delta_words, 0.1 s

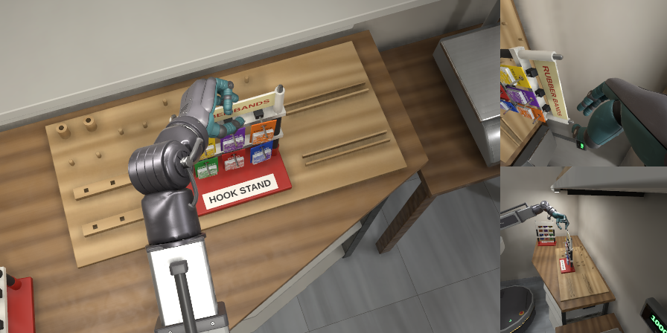R -22 951 473, 71 65 28, -35 -1 94, 24, tips 15 28 122, 23 68 123, 7 67 123, -9 31 78, -18 32 70. Camera 1324, 1 93 37, 100 -1 0

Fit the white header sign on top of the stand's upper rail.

R right 3 up 9 near 9 tipaway 0 open 1t500500500i500501500m500500500r500500499l500500500
